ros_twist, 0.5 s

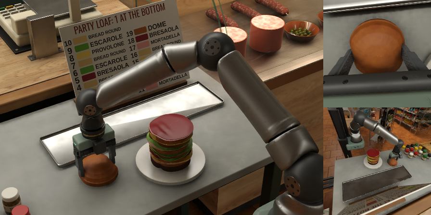R 354 -501 28, 0 0 -100, -100 0 0, 89. Camera 820 605 1070, -43 -69 -58, -84 53 -1

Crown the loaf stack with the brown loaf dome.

twist: {linear: {x: -0.003, y: 0.000, z: 0.048}, angular: {x: 0.00, y: 0.00, z: 0.00}}
gripper: {position: 0.088}
